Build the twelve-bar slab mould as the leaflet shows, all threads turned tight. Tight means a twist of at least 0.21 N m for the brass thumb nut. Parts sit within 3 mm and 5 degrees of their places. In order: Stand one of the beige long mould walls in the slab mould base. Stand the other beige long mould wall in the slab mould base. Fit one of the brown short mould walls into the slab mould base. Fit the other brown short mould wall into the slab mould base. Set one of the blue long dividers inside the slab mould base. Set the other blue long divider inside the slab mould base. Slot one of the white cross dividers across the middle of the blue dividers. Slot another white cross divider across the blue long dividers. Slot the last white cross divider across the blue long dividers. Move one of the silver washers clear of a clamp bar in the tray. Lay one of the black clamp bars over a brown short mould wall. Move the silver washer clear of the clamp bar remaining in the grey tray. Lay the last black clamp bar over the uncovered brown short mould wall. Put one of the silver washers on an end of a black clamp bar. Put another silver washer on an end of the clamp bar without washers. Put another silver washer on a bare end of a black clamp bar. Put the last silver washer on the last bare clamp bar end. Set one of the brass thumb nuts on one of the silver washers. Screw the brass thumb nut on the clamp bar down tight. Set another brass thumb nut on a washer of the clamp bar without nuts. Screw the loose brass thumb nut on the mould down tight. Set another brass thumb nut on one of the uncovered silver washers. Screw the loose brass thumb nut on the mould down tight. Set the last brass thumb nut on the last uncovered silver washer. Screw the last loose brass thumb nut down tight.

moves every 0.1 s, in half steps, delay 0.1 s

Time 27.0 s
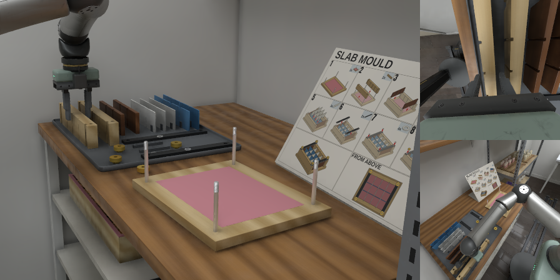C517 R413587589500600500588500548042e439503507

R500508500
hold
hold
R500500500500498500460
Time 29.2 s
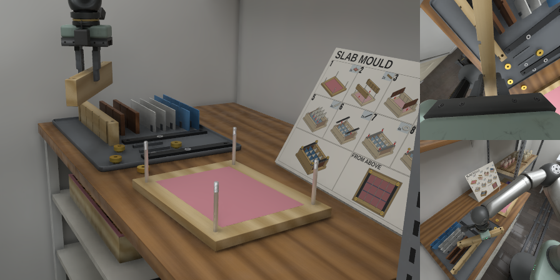C517 R430556562500600500598500478026e433478471

R556498408500570500500
R556498408500570500500e469478424
R556498408500570500500e468482428
R557498406500570500500
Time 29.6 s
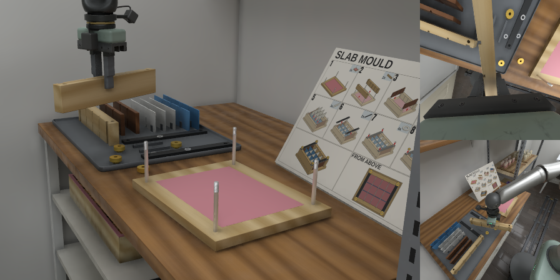C517 R441556544500600500576500435026e428474457

R557500406500570500500
R557498406500570500500
R556498408500570500500
R556498408500570500500e468490460
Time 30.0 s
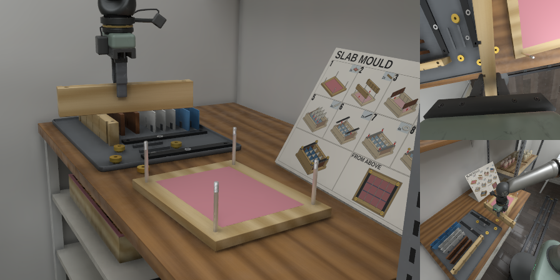C517 R456556520500600500524501403026e417468442

R559498407500570500500e472494466
R559498407498568499500e474492473
R556498408498568499500
R554500409501568498500
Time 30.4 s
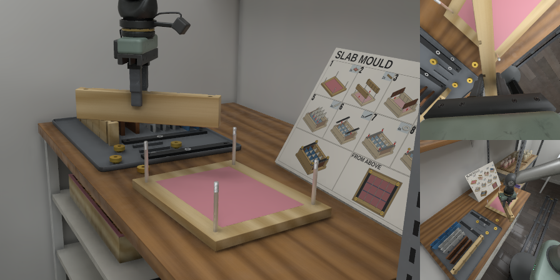C517 R469556500499600500470500405026e412467435

R553502411501566498500
R547504422498560499500
R543508433498552499500
R533512448500540500500
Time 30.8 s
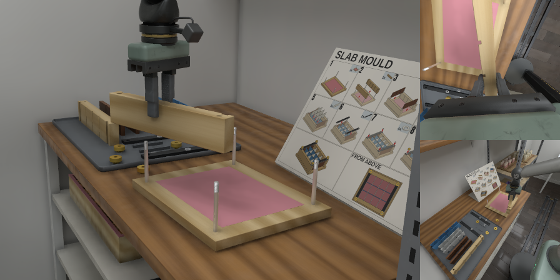C517 R479557483500600500432500427026e410467433

R523514462500528500500
R515514478498516499500
R505512491498508499500
R501506496
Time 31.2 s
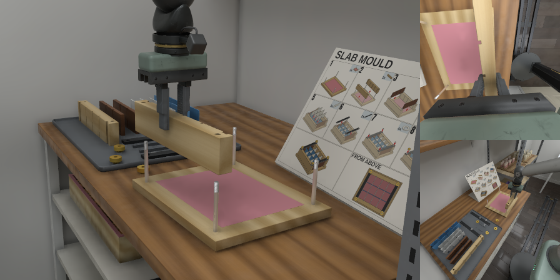C517 R485560474500600500416500445026e412469432

R500500500
hold
hold
hold
R500506500
